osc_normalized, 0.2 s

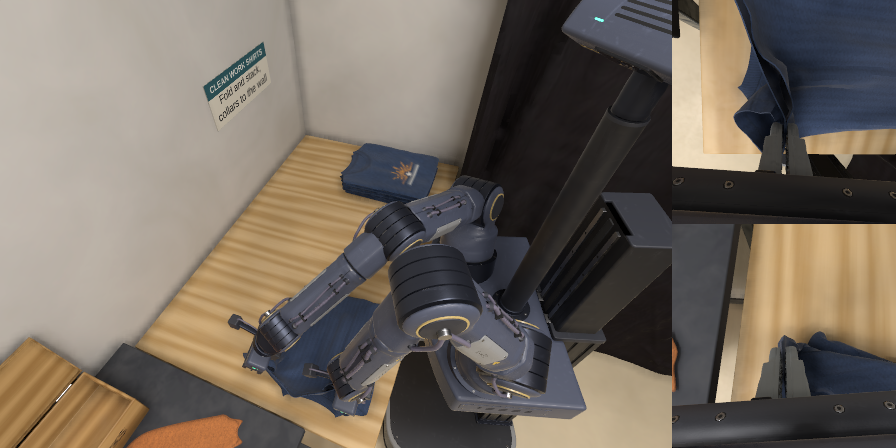R 614 140 94, 50 -8 -86, -15 -99 0, 4. L 353 205 94, 0 -20 -98, -26 -95 19, 3. Base. Camera 328 483 980, 9 -67 -74, -100 -9 -5

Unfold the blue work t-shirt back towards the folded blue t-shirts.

[0.004, -0.073, 0.093, 0.014, -0.024, -0.014, 1.00, -0.017, -0.056, 0.098, -0.020, 0.018, 0.001, 0.96, 0.000, 0.000, 0.000]
